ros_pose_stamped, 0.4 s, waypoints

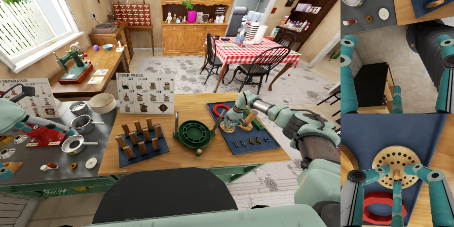R 551 -435 34, 0 0 -100, 36 93 0, 31, tips 0 -23 147, 20 12 147, -21 12 147. L 292 381 365, 0 0 -100, 36 -93 0, 142, tips 0 82 147, 71 -41 147, -71 -41 147. Base. Head -4 47. Camera 105 15 665, 68 -6 -73, -8 -100 1
right_pose: {position: {x: 0.5507, y: -0.4349, z: 0.0341}, orientation: {x: 0.182, y: 0.983, z: -0.001, w: 0.001}}
right_gripper: {position: 0.0314}
right_thumb: {thumb_x: 0.0000, thumb_y: -0.0234, thumb_z: 0.1467}
right_index: {index_x: 0.0202, index_y: 0.0119, index_z: 0.1465}
right_middle: {middle_x: -0.0209, middle_y: 0.0122, middle_z: 0.1470}
left_pose: {position: {x: 0.2925, y: 0.3809, z: 0.3649}, orientation: {x: -0.984, y: -0.181, z: 0.001, w: 0.002}}
left_gripper: {position: 0.1421}
left_thumb: {thumb_x: 0.0000, thumb_y: 0.0820, thumb_z: 0.1466}
left_index: {index_x: 0.0711, index_y: -0.0410, index_z: 0.1465}
left_middle: {middle_x: -0.0711, middle_y: -0.0410, middle_z: 0.1465}
base: {forward: 0.0000, left: 0.0000, turn_left: 0.000}
head: {pan: -0.077, tilt: 0.823}

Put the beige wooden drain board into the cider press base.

right_pose: {position: {x: 0.5505, y: -0.4351, z: 0.0342}, orientation: {x: 0.182, y: 0.983, z: -0.001, w: 0.001}}
right_gripper: {position: 0.0147}
right_thumb: {thumb_x: 0.0000, thumb_y: -0.0146, thumb_z: 0.1467}
right_index: {index_x: 0.0136, index_y: 0.0075, index_z: 0.1466}
right_middle: {middle_x: -0.0126, middle_y: 0.0071, middle_z: 0.1471}
left_pose: {position: {x: 0.2925, y: 0.3808, z: 0.3648}, orientation: {x: -0.984, y: -0.181, z: 0.000, w: 0.002}}
base: {forward: -0.0001, left: 0.0000, turn_left: 0.000}
